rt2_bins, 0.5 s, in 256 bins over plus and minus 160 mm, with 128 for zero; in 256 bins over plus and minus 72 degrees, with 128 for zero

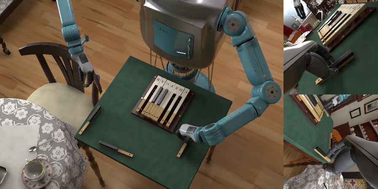R 477 -266 922, 41 -3 -91, 32 94 11, 22, tips 15 28 124, 21 65 125, 4 65 125. L 469 246 830, 0 0 -100, 2 100 0, 22, tips 15 -28 125, 21 -65 125, 4 -65 125. Base. Camera 1110 453 2406, -41 -27 -87, -49 87 -4

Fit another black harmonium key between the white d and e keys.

0 128 128 128 128 128 128 196 128 128 128 128 128 128 128 128 128 127 128 128 128 128 128 236 128 122 128 128 135 128 128 134 128 128 128 128
